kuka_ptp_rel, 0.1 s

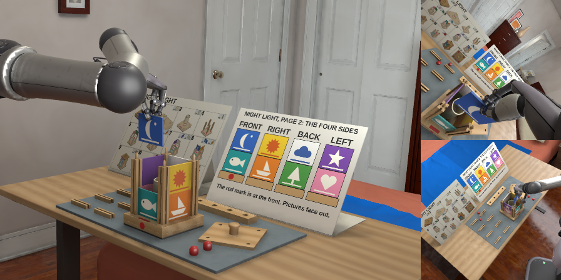R joints 107 103 86 137 -120 -84 63, 384 -349 296, 5 -4 -100, 85 -52 6, 0, tips 13 32 105, 21 44 106, 6 45 105, -9 36 48. Torso joints 824. Base. Camera -929 -908 526, 94 29 -20, 30 -95 4

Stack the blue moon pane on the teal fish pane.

PTP_REL {A1 -0.57, A2 0.27, A3 -0.93, A4 0.18, A5 -1.10, A6 0.96, A7 0.51}
